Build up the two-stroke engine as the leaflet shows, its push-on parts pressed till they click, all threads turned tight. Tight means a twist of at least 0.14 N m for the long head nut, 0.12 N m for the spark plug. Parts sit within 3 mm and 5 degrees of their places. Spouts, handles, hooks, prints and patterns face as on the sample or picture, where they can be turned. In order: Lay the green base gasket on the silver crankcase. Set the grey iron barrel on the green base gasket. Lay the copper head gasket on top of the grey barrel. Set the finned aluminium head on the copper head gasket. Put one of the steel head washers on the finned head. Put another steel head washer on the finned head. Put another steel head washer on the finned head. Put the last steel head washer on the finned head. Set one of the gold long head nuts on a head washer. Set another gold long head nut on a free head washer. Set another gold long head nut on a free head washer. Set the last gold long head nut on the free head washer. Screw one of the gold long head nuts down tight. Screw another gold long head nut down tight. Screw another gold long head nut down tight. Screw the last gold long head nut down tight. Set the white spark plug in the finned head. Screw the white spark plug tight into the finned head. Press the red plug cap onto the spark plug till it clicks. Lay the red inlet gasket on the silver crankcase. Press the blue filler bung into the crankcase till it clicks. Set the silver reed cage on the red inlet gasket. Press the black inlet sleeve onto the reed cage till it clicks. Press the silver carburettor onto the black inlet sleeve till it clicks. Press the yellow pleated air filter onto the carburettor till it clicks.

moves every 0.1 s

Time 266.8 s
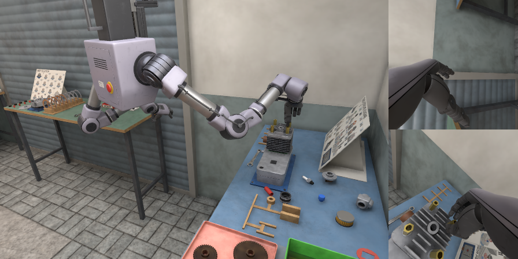C524 R605622527500600500529500596019t515530624i522564625m505563625r489540566l473537560e531600471 L442647623476574563410508457096t515512623i526395624m505394625r484394622l460398603e355620553

R494501490
R517500486
R537499487m500499500
R534498500m500493498
R517498516m500498499
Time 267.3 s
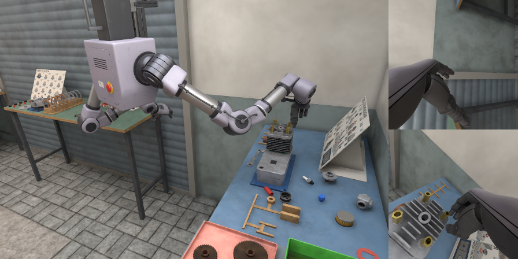C524 R613622524500600500529500596019t515530624i522565625m505564625r489540566l473537560e536595473 L442647623477574563410508457096t515512623i526395624m505394625r484394622l460398603e355620553

R486501523
R463501517
R466501496
R481502483t509506500
R514501479t503502500
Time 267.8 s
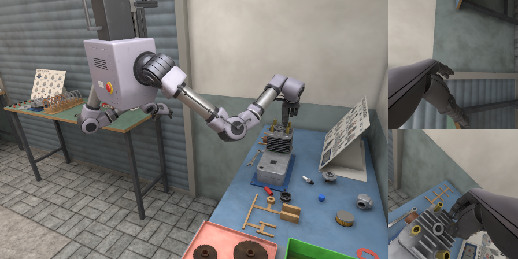C524 R603623527500600499529501596020t514529624i522564625m505563625r489540566l473537560e531601468 L441647623476574563410508457096t515512623i526395624m505394625r484394622l460398603e355620553

R538498484t501501500
R536498499t499500500
R517499516m500498500
R485501524i500499500
R465501518
